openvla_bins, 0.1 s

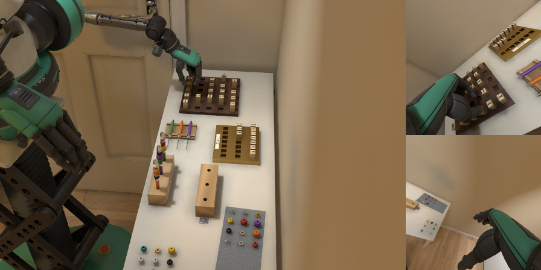R -254 25 812, 0 75 67, 95 21 -23, 96, tips 15 -12 123, 21 106 124, 4 106 125, -13 107 122, -28 104 102. L -44 -182 1645, 1 75 66, -99 -6 8, 12, tips 15 -28 125, 15 -66 126, 6 -44 74, -10 -40 66, -22 -39 60. Base. Camera 1036, 0 -75 -66

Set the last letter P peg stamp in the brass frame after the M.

128 128 128 128 128 128 255 128 128 128 128 128 128 128 128 128 128 128 128 128 128 128 127 129 131 128 128 128 31 128 128 128 128 128 128 128 128 128 128 128 128 128 128 128 128 128 128
